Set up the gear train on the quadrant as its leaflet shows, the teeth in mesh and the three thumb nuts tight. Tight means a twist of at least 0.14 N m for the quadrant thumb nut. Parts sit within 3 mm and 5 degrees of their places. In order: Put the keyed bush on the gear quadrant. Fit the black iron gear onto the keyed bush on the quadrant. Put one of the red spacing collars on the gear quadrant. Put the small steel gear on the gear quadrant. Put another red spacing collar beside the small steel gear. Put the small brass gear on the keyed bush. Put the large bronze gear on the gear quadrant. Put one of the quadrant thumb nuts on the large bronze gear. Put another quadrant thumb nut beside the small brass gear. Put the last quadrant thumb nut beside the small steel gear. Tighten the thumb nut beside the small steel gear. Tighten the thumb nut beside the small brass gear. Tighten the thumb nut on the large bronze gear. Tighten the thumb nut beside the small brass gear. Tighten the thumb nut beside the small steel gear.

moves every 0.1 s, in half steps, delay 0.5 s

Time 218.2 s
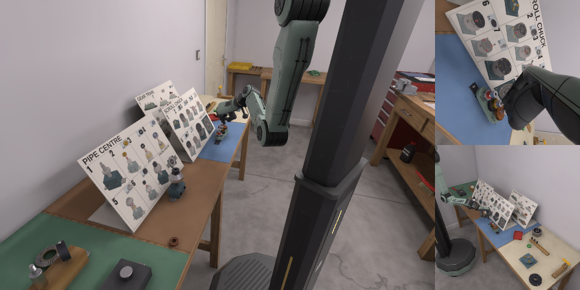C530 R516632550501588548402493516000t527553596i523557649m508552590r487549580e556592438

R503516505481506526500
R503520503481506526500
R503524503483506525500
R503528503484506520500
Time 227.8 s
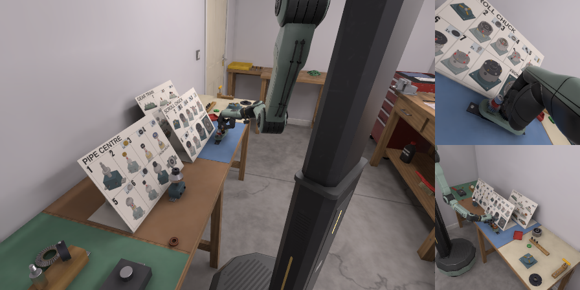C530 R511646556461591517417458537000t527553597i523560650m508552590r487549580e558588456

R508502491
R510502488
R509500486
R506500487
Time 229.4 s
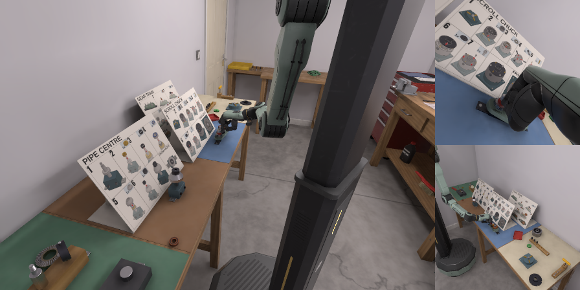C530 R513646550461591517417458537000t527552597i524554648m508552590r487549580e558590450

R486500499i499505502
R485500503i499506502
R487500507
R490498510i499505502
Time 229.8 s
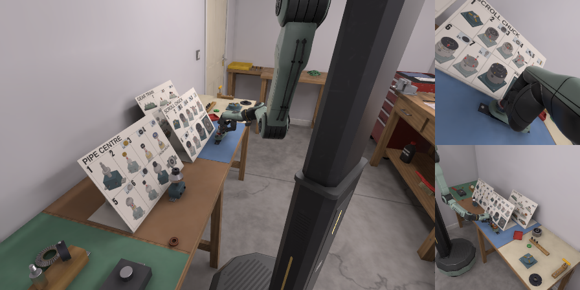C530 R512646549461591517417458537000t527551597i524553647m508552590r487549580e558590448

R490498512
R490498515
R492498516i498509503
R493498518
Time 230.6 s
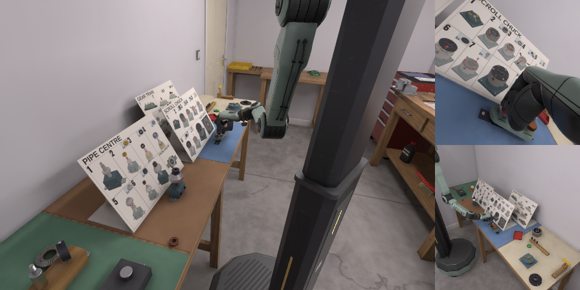C530 R507646549461591516417458537000t527552597i525549646m508552590r487549580e557590449

R502502504500500500500i495522508
Ri495523508
R498504509i496519504
hold
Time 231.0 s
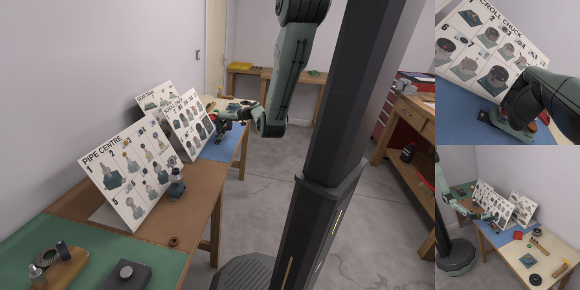C530 R506646549461591516417458537000t527553597i526545643m508552590r487549580e557590450

hold
Ri500496499
R497496500i501491498
R492490509i501491498
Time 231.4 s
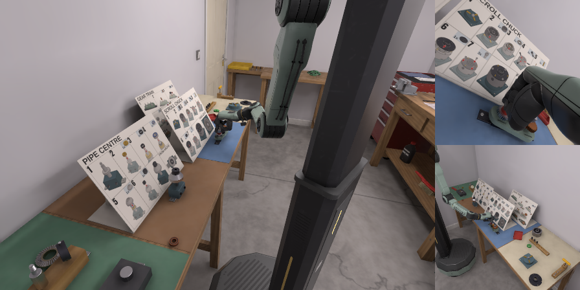C530 R506646550461591516417458537000t527553597i522564651m508552590r487549580e557590450

R493480512503500500500i501496499
R495470506i501497499
R498474499500500500500
R501486498
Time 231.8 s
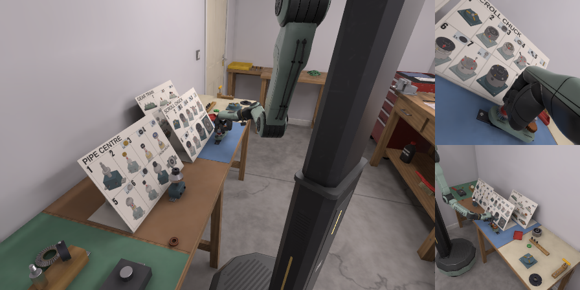C530 R506646550461591516417458537000t527553597i522562650m508552590r487549580e557590450

hold
Ri499501500
hold
hold
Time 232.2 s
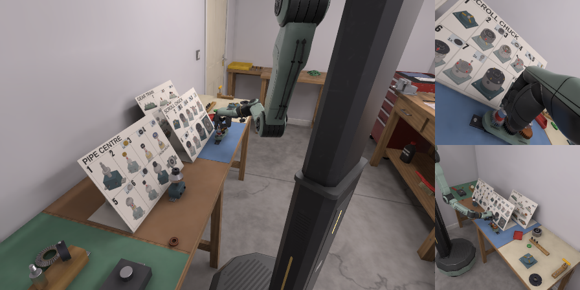C530 R505641552461591517417458536000t527553597i523557649m508552590r487549580e556590450

hold
R520494514
R542492531500502500500
R555496540
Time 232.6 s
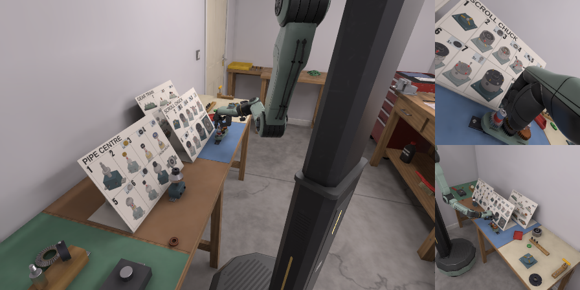C530 R505640552461591517417458537000t527553597i523557649m508552590r487549580e556590450

R557506538500500500500
R539516524
R520524511
R506526502
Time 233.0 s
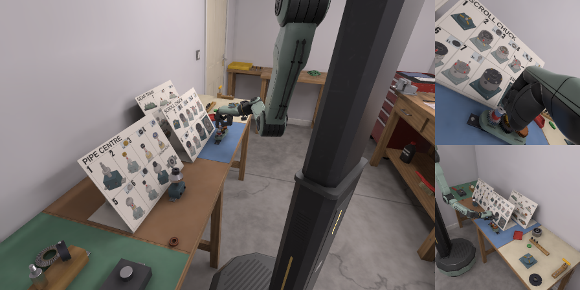C530 R508640554461591517417458537000t527553597i523558649m508552590r487549580e557589451

R498522499
R487512494
R476504491
R475500490
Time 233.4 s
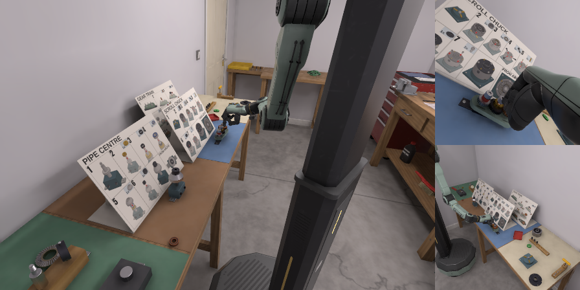C530 R518642561461590517418457537000t527553597i523558649m508552590r487549580e560587460

R474498491i499504502
R474500500i499505502
R474500507
R479500516i499508503
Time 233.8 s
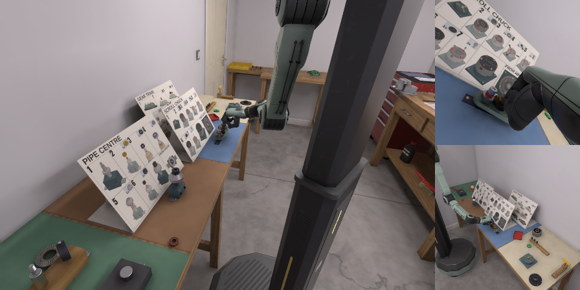C530 R516646560461591517417458537000t527553597i523557648m508552590r487549580e560586460

R487500523i498509503
R497498529
R505498532i498508503
R511498527i499507502
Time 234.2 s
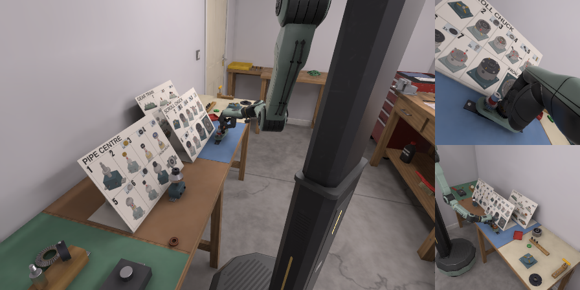C530 R511646558461591517417458537000t527553597i524552646m508552590r487549580e558587459

R517500517i499505501
R519498508i500499499
R520498501i501497499
R522500495i501496499
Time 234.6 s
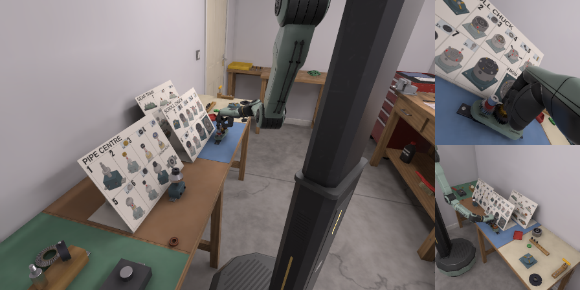C530 R509646563461591517417458537000t527553597i522562650m508552590r487549580e557585464

R521502486i501495498
R516502477i501494498
R510502472i501493498
R497500472
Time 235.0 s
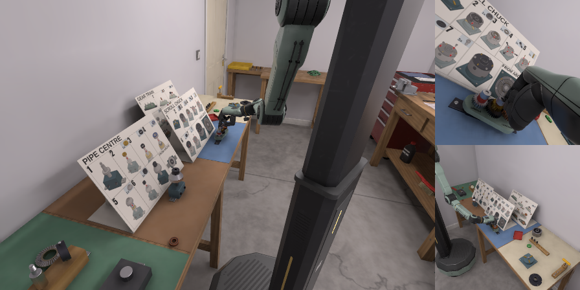C530 R513645566461590518417457537000t527553597i522564651m508552590r487549580e559584467

R487500471i500498499
R481502476
R477502487i500501500
R478502495i499503501
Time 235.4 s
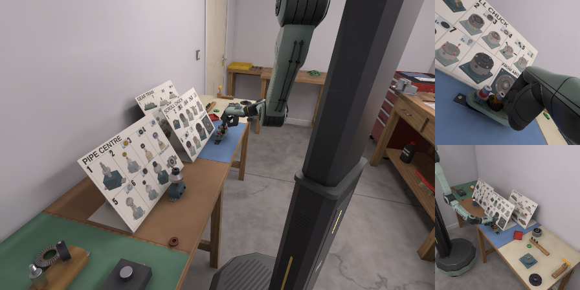C530 R517646564461591518418457538000t527553597i523557649m508552590r487549580e560585463

R480500502i499506502
R481500510
R480500518i499508503
R488498524i498509503
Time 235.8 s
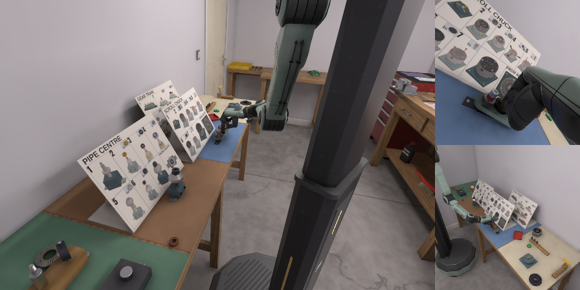C530 R514646559462591518417458537000t527553597i524552647m508552590r487549580e559587459

R496498530
R506498533
R516498531i500501500
R520500519i501495499
